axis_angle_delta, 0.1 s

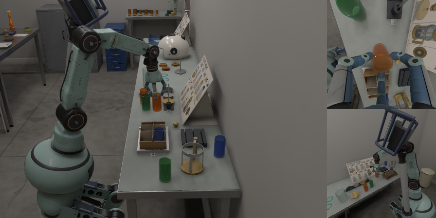R 391 197 149, 11 5 -99, 81 -59 6, 46, tips 0 -30 147, 27 16 146, -27 15 146. Base. Camera 291 -1430 878, 8 89 -45, 100 -9 -1

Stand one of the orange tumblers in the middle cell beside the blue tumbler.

position: 0.1 -1.7 4.4; rotation: 0.01 0.07 -1.00 7.8; gripper: 3.1; thumb: 0.0 0.9 -0.3; index: -1.2 -0.7 -0.4; middle: 1.1 -0.6 -0.3
base: 0.0 0.0 0.0
